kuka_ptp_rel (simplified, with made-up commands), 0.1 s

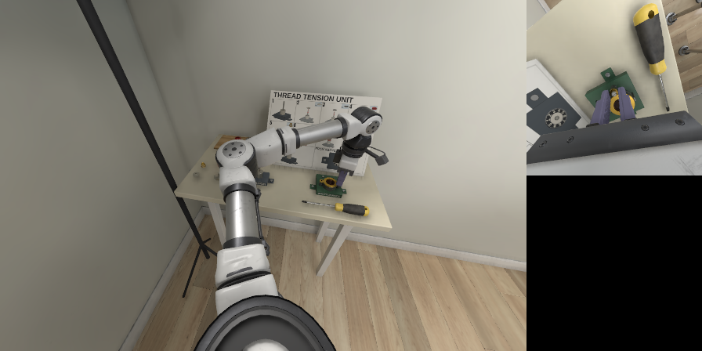R joints -17 97 83 91 82 97 41, 719 -265 54, 0 0 -100, -90 44 0, 16. Torso joints 537. Base. Head 1 42. Camera 253 2 495, 74 2 -67, 2 -100 0

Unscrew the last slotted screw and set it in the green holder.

PTP_REL {A1 -0.06, A2 -0.25, A3 -0.25, A4 0.33, A5 0.53, A6 0.18, A7 11.63}
